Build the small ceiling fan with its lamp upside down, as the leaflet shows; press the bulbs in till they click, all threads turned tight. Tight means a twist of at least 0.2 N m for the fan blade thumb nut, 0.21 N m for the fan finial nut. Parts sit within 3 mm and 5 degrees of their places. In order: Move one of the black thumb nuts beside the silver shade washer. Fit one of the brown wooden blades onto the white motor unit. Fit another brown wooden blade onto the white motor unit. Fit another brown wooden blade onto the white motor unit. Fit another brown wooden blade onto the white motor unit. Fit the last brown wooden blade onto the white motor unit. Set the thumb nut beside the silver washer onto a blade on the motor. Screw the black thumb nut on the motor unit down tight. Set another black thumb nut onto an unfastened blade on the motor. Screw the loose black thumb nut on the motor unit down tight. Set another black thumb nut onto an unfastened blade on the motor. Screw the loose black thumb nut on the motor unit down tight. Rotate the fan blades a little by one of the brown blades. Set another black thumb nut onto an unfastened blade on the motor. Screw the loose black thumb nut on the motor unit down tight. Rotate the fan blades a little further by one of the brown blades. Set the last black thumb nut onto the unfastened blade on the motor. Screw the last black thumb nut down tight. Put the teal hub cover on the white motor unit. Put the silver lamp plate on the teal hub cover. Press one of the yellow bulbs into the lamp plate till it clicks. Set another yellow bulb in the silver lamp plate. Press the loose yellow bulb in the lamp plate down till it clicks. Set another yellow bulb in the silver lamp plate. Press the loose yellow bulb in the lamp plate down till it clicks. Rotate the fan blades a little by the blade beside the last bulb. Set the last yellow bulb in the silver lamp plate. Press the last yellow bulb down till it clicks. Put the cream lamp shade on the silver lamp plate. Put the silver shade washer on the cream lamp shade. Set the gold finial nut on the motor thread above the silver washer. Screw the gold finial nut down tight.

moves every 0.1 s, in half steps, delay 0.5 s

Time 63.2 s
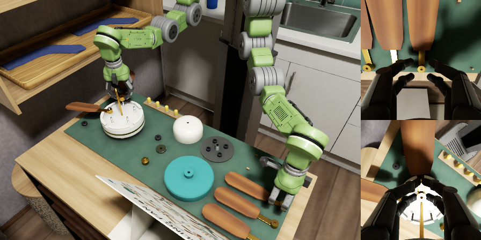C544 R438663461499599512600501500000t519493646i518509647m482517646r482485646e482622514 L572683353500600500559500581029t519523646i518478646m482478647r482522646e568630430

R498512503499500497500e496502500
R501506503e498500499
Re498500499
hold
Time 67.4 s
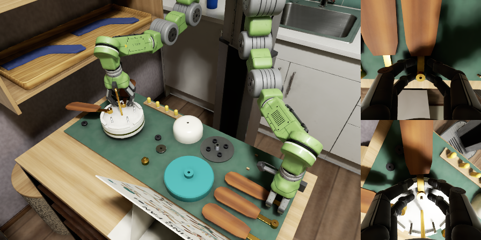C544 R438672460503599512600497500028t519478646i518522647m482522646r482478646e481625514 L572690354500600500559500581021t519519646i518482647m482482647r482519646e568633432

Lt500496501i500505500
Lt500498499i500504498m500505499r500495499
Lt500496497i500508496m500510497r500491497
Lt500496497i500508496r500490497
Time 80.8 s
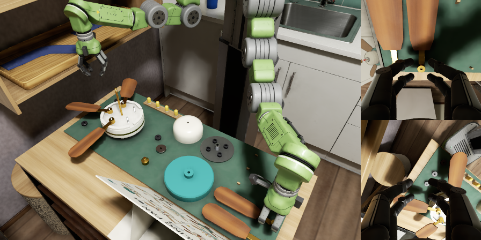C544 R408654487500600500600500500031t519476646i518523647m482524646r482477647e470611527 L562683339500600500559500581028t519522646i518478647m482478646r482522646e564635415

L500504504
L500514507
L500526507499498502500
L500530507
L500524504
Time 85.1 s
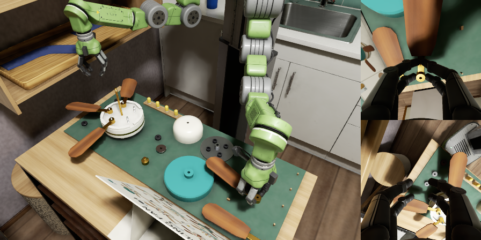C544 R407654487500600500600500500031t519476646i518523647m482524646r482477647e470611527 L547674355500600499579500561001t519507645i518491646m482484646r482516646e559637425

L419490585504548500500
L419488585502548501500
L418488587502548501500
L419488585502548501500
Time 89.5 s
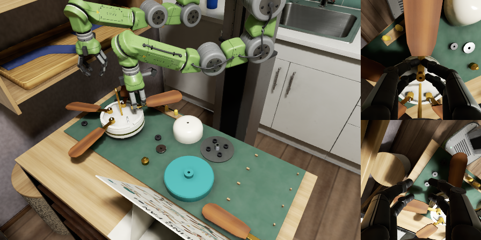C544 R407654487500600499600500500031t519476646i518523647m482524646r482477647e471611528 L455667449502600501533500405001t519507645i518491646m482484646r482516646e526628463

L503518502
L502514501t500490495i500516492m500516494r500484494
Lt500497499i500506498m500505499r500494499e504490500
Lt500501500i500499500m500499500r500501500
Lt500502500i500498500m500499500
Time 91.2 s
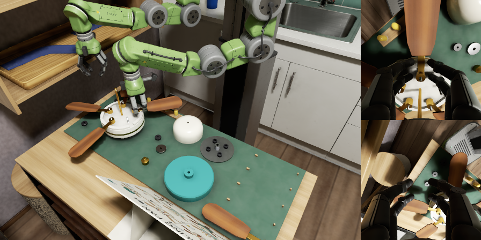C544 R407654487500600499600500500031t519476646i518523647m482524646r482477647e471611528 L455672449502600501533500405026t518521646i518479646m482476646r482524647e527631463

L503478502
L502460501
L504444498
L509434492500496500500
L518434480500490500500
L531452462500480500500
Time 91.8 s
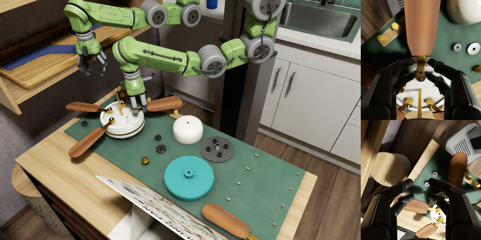C544 R407654487500600499600500500031t519476646i518523647m482524646r482477647e471611528 L455672449502600501533500405028t518522646i518478647m482478646r482522647e527630463

L546472443500472500500
L559496425500464500500
L568512414500458500500
L573518408498454499500
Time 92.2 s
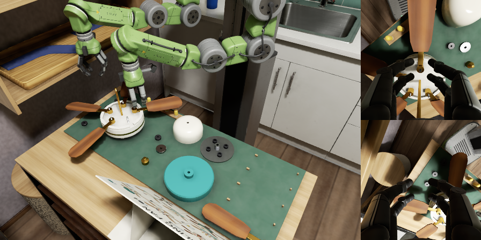C544 R407654487500600499600500500031t519476646i518523647m482524646r482477647e471611528 L455661448501600501534500406028t518522646i518478647m482478646r482522647e526623463

Re498502499 L573518408498454499500e537508480
L572520410498454499500
L572522410498454499500
L573522408499454497500
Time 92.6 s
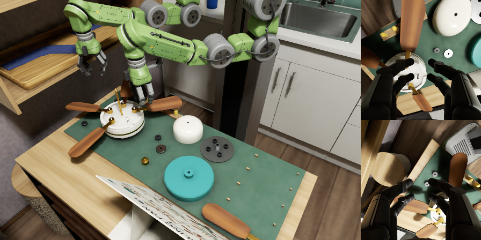C544 R407654488500600499600500500031t519476646i518523647m482524646r482477647e471611528 L464654437501600501552501414028t518522646i518478647m482478646r482522647e532619460

L572520407498454499500
L572518407498454499500
L572520410498454499500
L572518410498454499500
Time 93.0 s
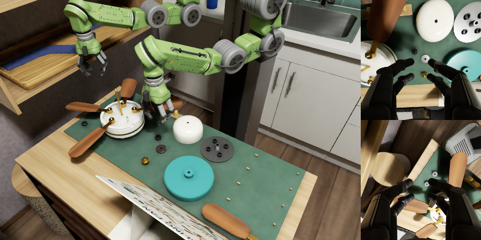C544 R407654487500600499600500500031t519476646i518523647m482524646r482477647e470611527 L479659417500600501577501437028t518522646i518478647m482478646r482522647e541622455

L572518410498454499500
L572518410498454499500
L571520409498454499500
L571518409496454500500
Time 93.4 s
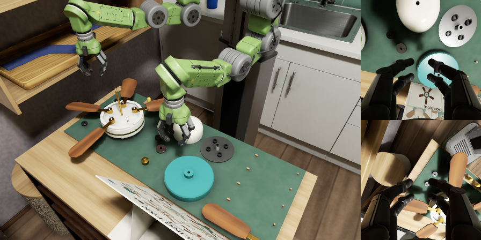C544 R407654487500600499600500500031t519476646i518523647m482524646r482477647e470611527 L493663400500600501593501463028t518522646i518478647m482478646r482522647e545626449

L571518409496454500500
L572518410498454499500
L571518409498454499500
L571518409498454499500
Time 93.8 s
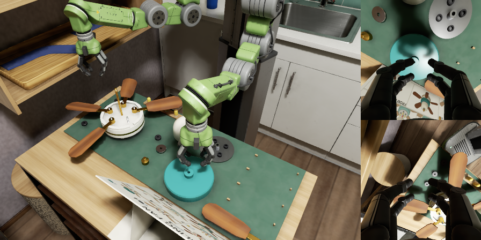C544 R407654487500600499600500500031t519476646i518523647m482524646r482477647e471611528 L510668377500600502600500501028t518522646i518478647m482478646r482522647e547630439

L570518411496454500500
L569518412496456500500
L564518417496458500500
L554518430498464499500
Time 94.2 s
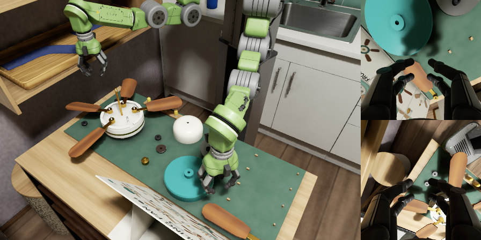C544 R407654487500600499600500500031t519476646i518523647m482524646r482477647e471611528 L526672357500600501594500535028t518522646i518478647m482478646r482522647e550632426

L541520448498472499500
L523516467496482500500
L509512484496490500500
L503504495
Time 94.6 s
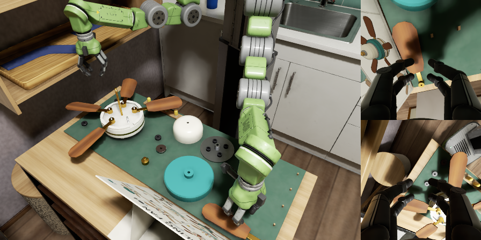C544 R407654487500600499600500500031t519476646i518523647m482524646r482477647e471611528 L541677337500600501576499565028t518522646i518478647m482478646r482522647e555630411

hold
hold
hold
hold
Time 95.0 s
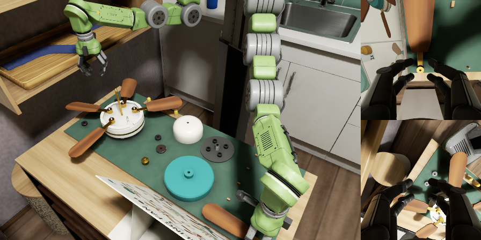C544 R408654487500600499600500500031t519476646i518523647m482524646r482477647e471611528 L550682325500600501560499580028t518522646i518478647m482478646r482522647e559622401

L500498504
L499498506
L497496505
hold
hold
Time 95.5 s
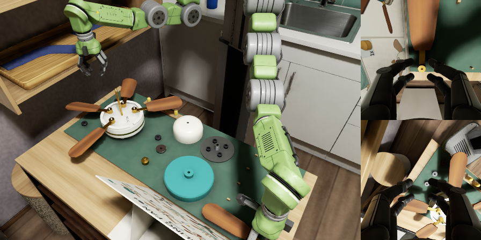C544 R407654487500600499600500500031t519476646i518523647m482524646r482477647e471611528 L551683324500600500559500581028t518522646i518478647m482478646r482522647e559622401

hold
L500504507
L501510510
L501522510
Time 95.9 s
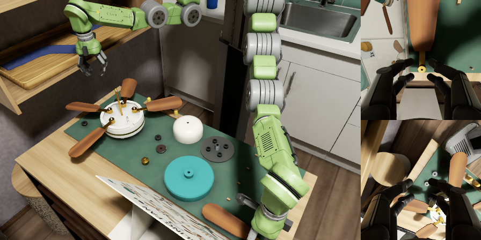C544 R407654487500600499600500500031t519476646i518523647m482524646r482477647e471611528 L550683324500600500559500581028t518522646i518478647m482478646r482522647e559623401

L499530509
L500528507
L500520504
L501510503
hold
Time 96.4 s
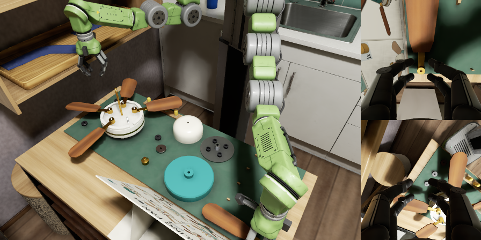C544 R407654487500600499600500500031t519476646i518523647m482524646r482477647e471611528 L550684325500600500559500581028t518522646i518478647m482478646r482522647e559623402

hold
Lt500498500i500504500m500502500r500497500
Lt500495500i500506500m500505500r500495500
Li500506500r500495500
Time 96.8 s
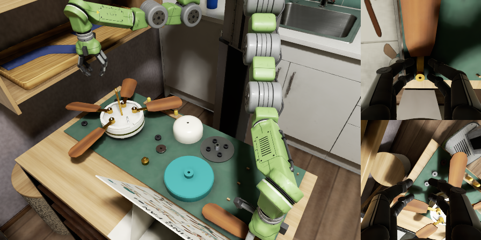C544 R407654487500600499600500500031t519476646i518523647m482524646r482477647e471611528 L550690326500600500559500581028t518522646i518478647m482478646r482522647e559625403

Lt500495500i500506500m500505500r500495500
Lt500495500i500506500m500505500r500495500
Lt500495500i500506500m500499500r500499500
Lt500495500i500506499m500499499r500500499
Lt500495500i500501499r500500499
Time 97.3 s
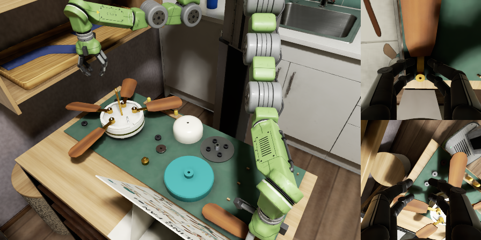C544 R407654487500600499600500500031t519476646i518523647m482524646r482477647e471611528 L550690325500600500559500581023t518520646i518481647m482480646r482520647e559625402

Lt500495500
Lt500495500
Lt500495500m500499500
Lt500497498i500505498m500504499r500495498
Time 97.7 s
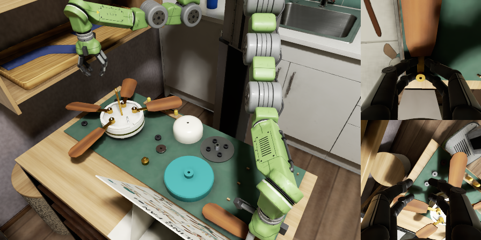C544 R407654487500600499600500500031t519476646i518523647m482524646r482477647e471611528 L550690325500600500559500581010t518513646i518487647m482482647r482517648e559625402

Lt500493496i500514495m500514496r500486495
Lt500488493i500521491m500522492r500479491
Lt500486493i500521490m500521492r500478491
Lm500519492r500479491
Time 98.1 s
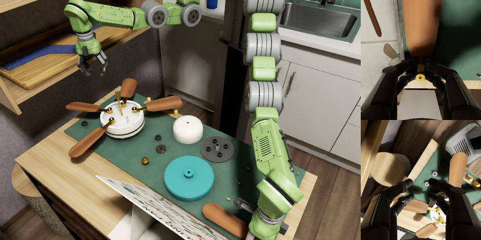C544 R407654487500600499600500500031t519476646i518523647m482524646r482477647e471611528 L550690325500600500559500581004t518509647i518488646m482481646r482518647e559625402

L501500505500500500500
hold
L501500503
hold
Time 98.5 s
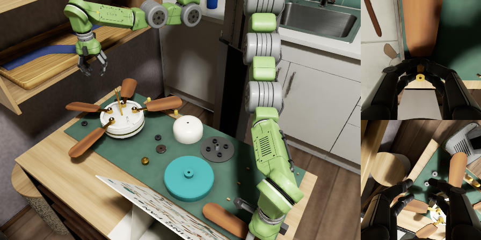C544 R407654487500600499600500500031t519476646i518523647m482524646r482477647e470611527 L550690325500600500559500581000t518507646i518490646m482483646r482516646e559625402

hold
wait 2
L501494503
L501486503
L501474503t500488494i500518491m500516494r500483493
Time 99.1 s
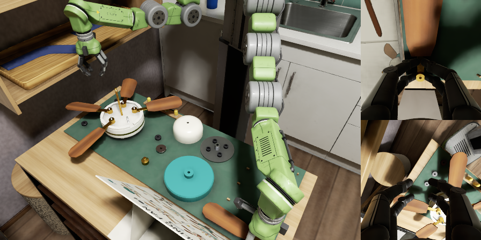C544 R407654487500600499600500500031t519476646i518523647m482524646r482477647e471611528 L550690325500600500559500581000t518506646i518490646m482483646r482515646e559625402

L500464504500502500500t500490495i500515493m500513495r500486495
L493458512500508500500
L484456521500516500500
L467462537500530500500t500489495i500516493m500514495r500484494
L451468553502546501500t500488494i500518491m500516494r500482493
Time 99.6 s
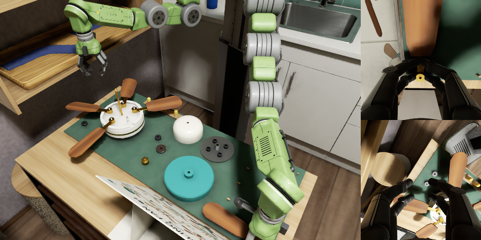C544 R407654487500600500600500500031t519476646i518523647m482524646r482477647e471611528 L550689325500600500559500581000t518506646i518490646m482483646r482515646e559625402

L435478569502562501500t500486493i500520490m500518493r500480492
L424482581502574501500i500521489m500520492r500480491
L421484586503580499500
L418484587503580499500
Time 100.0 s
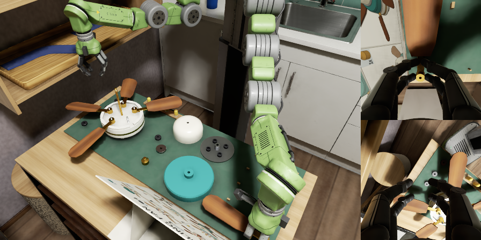C544 R408654487500600500600500500031t519476646i518523647m482524646r482477647e471611528 L549682327500600500564500577000t518507646i518490646m482483646r482516646e558625404

L418484587502580501500
L418484587502580501500
L418484587503580499500
L418486587503580499500
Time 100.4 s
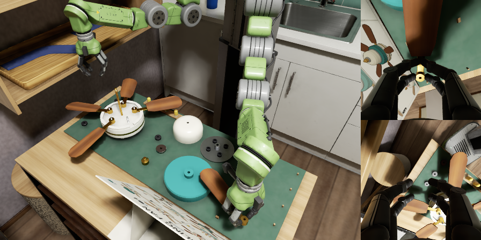C544 R407654487500600500600500500031t519476646i518523647m482524646r482477647e471611528 L536676340500600500590501543000t518506646i518490646m482483646r482515646e553631414

L416486586503582499500
L416484586503582499500
L418484587503580499500
L421486586502578501500
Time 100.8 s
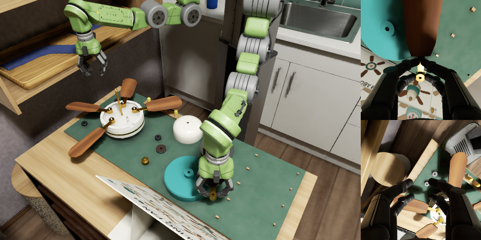C544 R407654487500600500600500500031t519476646i518523647m482524646r482477647e471611527 L518673358500600500599500485000t518506646i518490646m482483646r482515646e547633427

L421484586502578501500
L422484584502580501500
L420484583500580500500
L420484583500578500500
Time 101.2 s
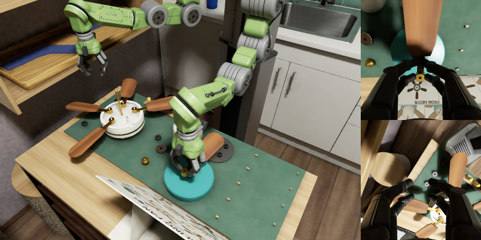C544 R407654487500600500600500500031t519476646i518523647m482524646r482477647e471611527 L500670377501600500573499432000t518506646i518490646m482483646r482515646e542631437

L419484585503578499500
L421484586503578499500
L423484583500578500500
L428488578499574502500
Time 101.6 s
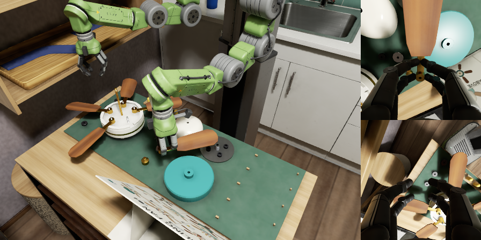C544 R407654487500600499600500500031t519476646i518523647m482524646r482477647e471611527 L483667395501600500522500403000t518506646i518490646m482483646r482515646e537627445

L438492568501564503500
L451498553502550501500
L469502533502532501500
L485504519499516502500
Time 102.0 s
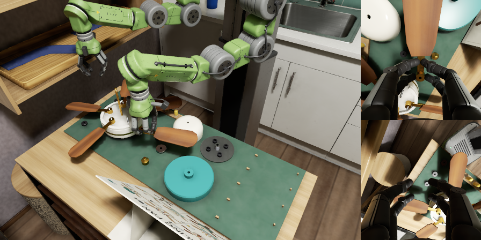C544 R407654487500600499600500500031t519476646i518523647m482524646r482477647e471611527 L467665411502600500471500404000t518506646i518490646m482483646r482515646e528622450

L496502507499506502500t500488495i500519491m500516494r500484494
Lt500490495i500516492m500513495r500487495
hold
hold
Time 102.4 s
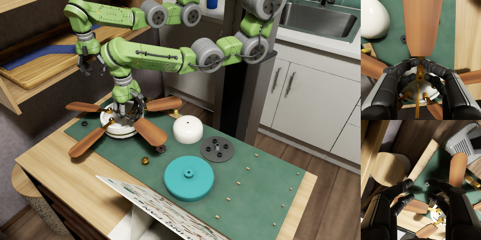C544 R407654487500600499600500500031t519476646i518523647m482524646r482477647e471611528 L451663428502600499425501434000t518506646i518490646m482483646r482515646e520619454

hold
hold
L503500499
L505500499
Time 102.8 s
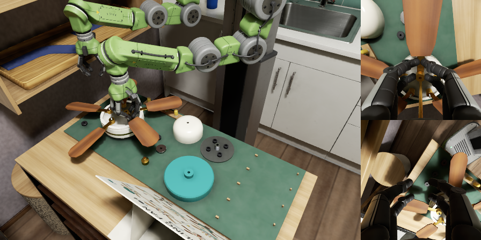C544 R407654487500600499600500500031t519476646i518523647m482524646r482477647e471611528 L448664430502600498420500440000t518506646i518490646m482483646r482515646e519619455

hold
hold
hold
L502504497
L501510494502498501500
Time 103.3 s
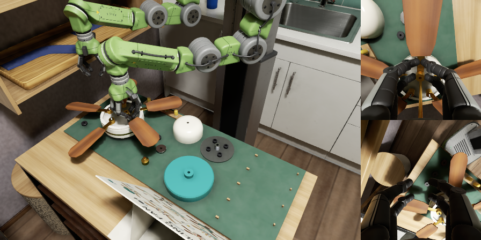C544 R407654487500600499600500500031t519476646i518523647m482524646r482477647e471611528 L449664430501600498420500440000t518506646i518490646m482483646r482515646e519619455

L501512494
L502510497
L504506500499500502500
L504504500t501489495i500519491m500516494r500485495
Lt501488494i500521489m500518493r500483493
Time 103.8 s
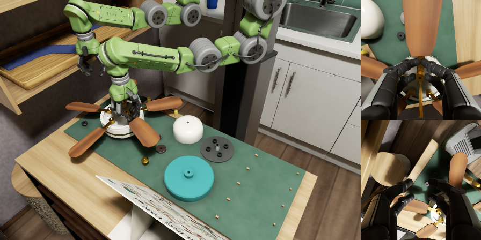C544 R407654487500600499600500500031t519476646i518523647m482524646r482477647e471611528 L449664429501600498420500440000t518506646i518490646m482483646r482515646e519619455

Lt501489494i500519490m500516494r500485494
Lt500490495i500517492m500513495r500486495
L503500499
L503506499
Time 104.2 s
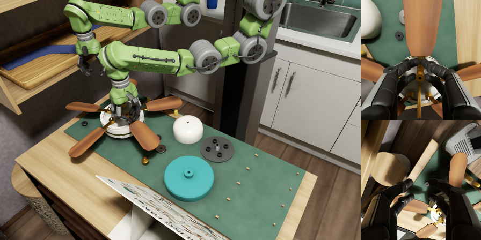C544 R407654487500600499600500500031t519476646i518523647m482524646r482477647e471611528 L449667429500600499420500439000t518506646i518490646m482483646r482515646e520621455

L503514499
L503520499
L503520499
L503516499i500518491m500514495
L503510499500500500500t500495498i500509496m500507498r500493498
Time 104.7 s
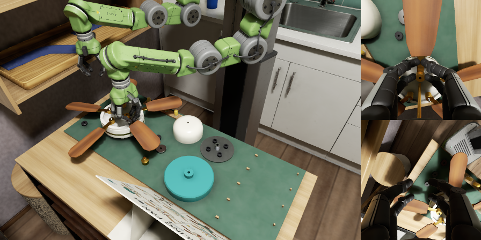C544 R407654487500600499600500500031t519476646i518523647m482524646r482477647e471611528 L449667429500600499420500439000t518506646i518490646m482483646r482515646e520621455

Lt501500500i500501500m500501500r500500501
Lt500501500i500499500m500499500r500501500
Lt500502500i500498500m500499500r500501500
Lt500503500i500496500m500498499r500502499
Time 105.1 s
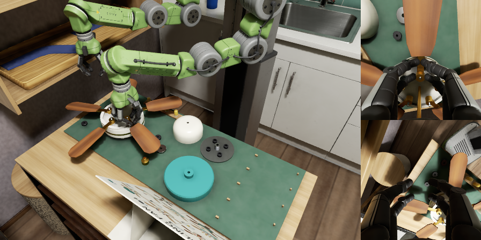C544 R407654487500600499600500500031t519476646i518523647m482524646r482477647e471611528 L449670429500600499420500439000t518506646i518490646m482483646r482515646e520623455

Lt500504500i500496500m500498500r500503500
Lt500512500i500491500m500491500r500509500
Lt500512500i500491500r500507500
L503498502m500495500r500504500
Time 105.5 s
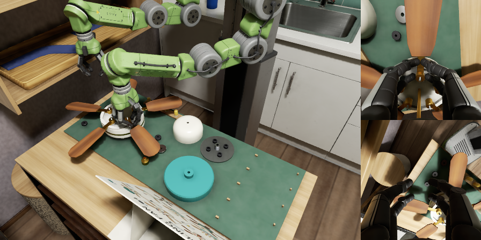C544 R407654487500600499600500500031t519476646i518523647m482524646r482477647e471611527 L449672429500600499420500439000t519506646i518490646m482481647r482516647e520624455

Lt500504500m500501500r500499500
Lm500503500
Lm500504500
Lm500504500
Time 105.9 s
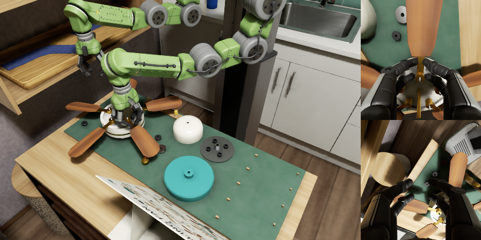C544 R407654487500600499600500500031t519476646i518523647m482524646r482477647e471611527 L449672429500600499420500439011t519513646i518485646m482478646r482520646e520624455

hold
hold
L503490499t500502500i500498500m500499500r500501500
L502480501
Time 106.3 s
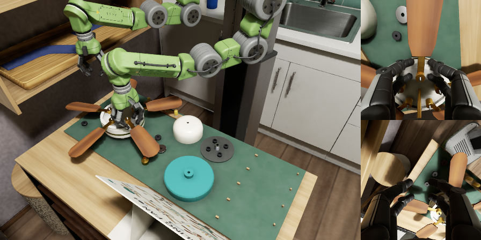C544 R407654487500600499600500500031t519476646i518523647m482524646r482477647e471611528 L449672429500600499420500439027t519522646i518478646m482474646r482523646e520624455

L505464503500498500500
L509454505500492500500
L519454515500476500500
L530460524500460500500
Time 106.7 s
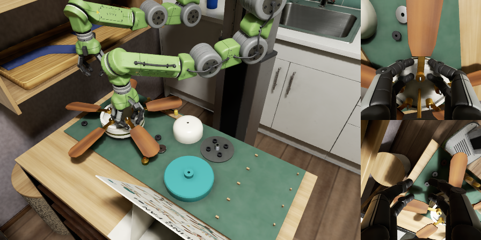C544 R407654487500600499600500500031t519476646i518523647m482524646r482477647e471611528 L449672429500600499420500439027t519522646i518478646m482478646r482522646e520624455

L544480528500440500500
L555502529500424500500
L562524521503412499500
L562540508503410499500
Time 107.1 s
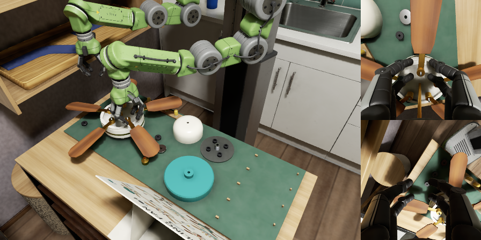C544 R407654487500600499600500500031t519476646i518523647m482524646r482477647e471611528 L449665429500600499422500437031t519524646i518476646m482477646r482523646e520621455

L562558492501410498500
L560568479501414498500
L551568472500426500500
L542562471500440500500
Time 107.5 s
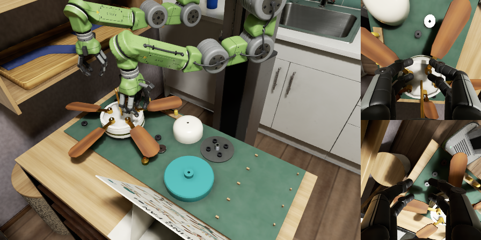C544 R407654487500600499600500500031t519476646i518523647m482524646r482477647e471611528 L458661435500600499454499411031t519524646i518476646m482477646r482523646e528623458

L531546478500456500500
L521528484500472500500
L509512492
L504504498500496500500
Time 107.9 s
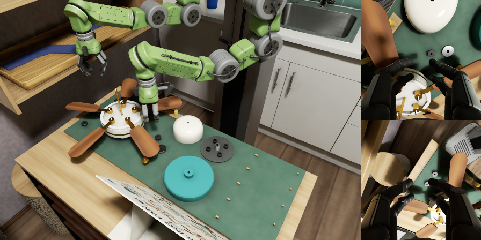C544 R407654487500600499600500500031t519476646i518523647m482524646r482477647e470611527 L470672434500600500519500402031t519524646i518476646m482477646r482523646e538636460

hold
hold
L502504504
L504512505
